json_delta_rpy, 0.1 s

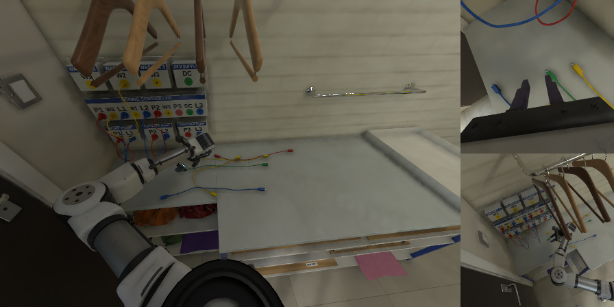R 777 174 77, 23 60 -76, 93 -37 0, 32. Base. Camera 254 -9 609, 74 -8 -67, -11 -99 0

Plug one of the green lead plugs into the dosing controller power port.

{"arm": {"position": {"x": 8.4, "y": -0.8, "z": -1.5}, "rotation": {"roll": -0.1, "pitch": 0.1, "yaw": 0.1}}}
